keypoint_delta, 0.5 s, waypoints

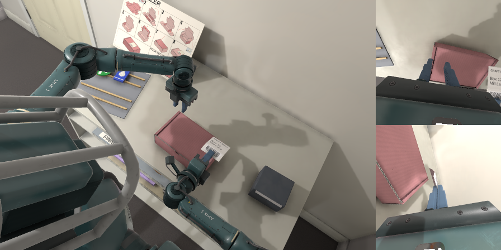R 153 822 391, 58 25 77, 15 -97 20, 0. L 46 822 589, 1 100 0, 78 -1 -63, 30. Base. Camera 968, 8 85 52, 100 -9 0

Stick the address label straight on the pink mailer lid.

R433499561504500496504500496 L500500500
